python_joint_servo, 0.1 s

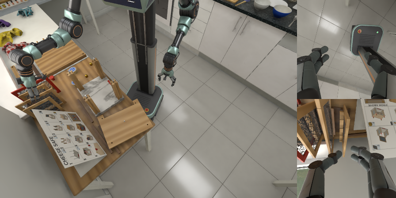R joints 30 9 71 5 -75 -71, 672 -329 1045, 44 -8 -90, 35 93 9, 21, tips 0 -20 145, 12 18 146, -12 18 146. L joints -48 12 108 10 -59 94, 114 289 830, 1 0 -100, 0 -100 0, 90, tips 0 54 145, 12 -53 147, -12 -53 147. Torso joints 933. Base. Camera 797 456 1734, -46 -22 -86, -40 92 -2
right.servo_j([0.521, 0.162, 1.244, 0.087, -1.309, -1.241])
right.gripper.move(0.021)
right.move_thumb(0.000, -0.020, 0.145)
right.move_index(0.012, 0.018, 0.146)
right.move_middle(-0.012, 0.018, 0.146)
left.servo_j([-0.843, 0.210, 1.882, 0.167, -1.026, 1.643])
left.gripper.move(0.090)
left.move_thumb(0.000, 0.054, 0.145)
left.move_index(0.012, -0.053, 0.147)
left.move_middle(-0.012, -0.053, 0.147)
torso.move(0.933)
base.move(0.000, 0.000, 0.000)

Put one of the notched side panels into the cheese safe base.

right.servo_j([0.548, 0.132, 1.150, 0.003, -1.234, -1.138])
right.move_index(0.012, 0.019, 0.146)
right.move_middle(-0.012, 0.019, 0.147)
left.servo_j([-0.844, 0.210, 1.883, 0.167, -1.025, 1.643])
left.move_thumb(0.000, 0.054, 0.146)
